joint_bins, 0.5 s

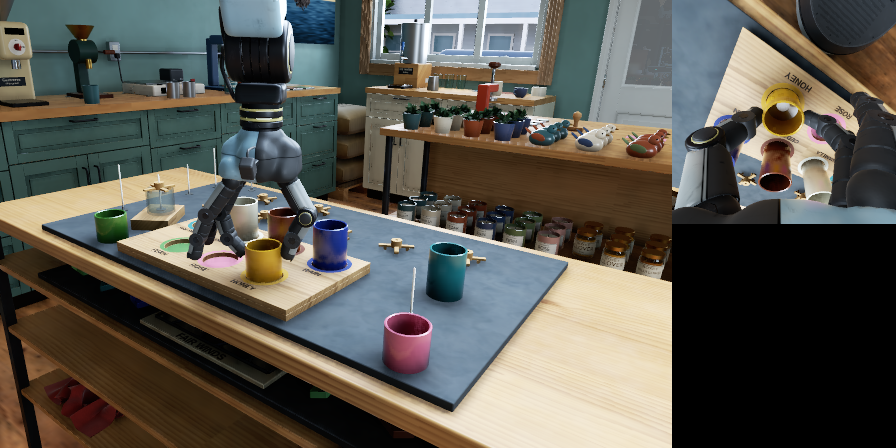R joints 54 39 45 130 126 -33 94, 523 -136 82, -1 0 -100, -49 87 1, 49, tips 0 -38 175, 30 95 176, 0 34 177, -30 98 176. Torso joints 574. Camera -6 -642 365, 77 54 -32, 58 -81 3

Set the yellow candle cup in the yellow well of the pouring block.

126 130 125 128 125 130 130 58 128 120 130 128 128 128 128 139 131 128 128 128 128
